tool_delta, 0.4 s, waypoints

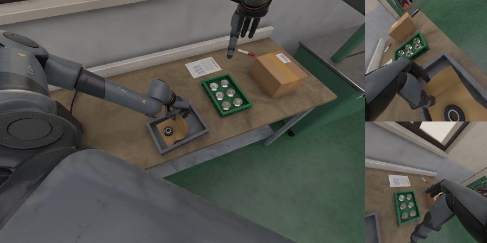R 159 281 445, 0 100 0, 41 0 91, 96, tips 17 -13 122, 29 106 123, 6 107 125, -18 107 121. L -12 631 406, -12 99 -5, -87 -13 -48, 21, tips 17 -16 124, 25 -65 125, 6 -44 75, -13 -40 67. Camera 1546, 0 86 51, 100 0 0

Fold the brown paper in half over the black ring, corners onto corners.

R500500500i500500500m500500500r500500500 L500500500500500500487t500490500i500508500m500500499r500500501
